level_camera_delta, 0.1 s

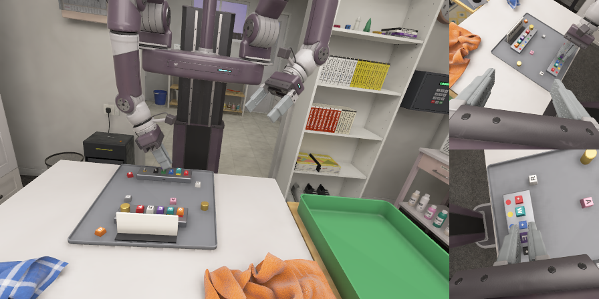R -146 370 700, 49 87 4, 7 0 -100, 17. L 120 147 646, -59 73 -34, -49 1 87, 94. Base. Camera 433, 5 39 92, 99 -13 0

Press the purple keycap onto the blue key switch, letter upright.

R500500500500500500483 L500500500500500500500 B500500500
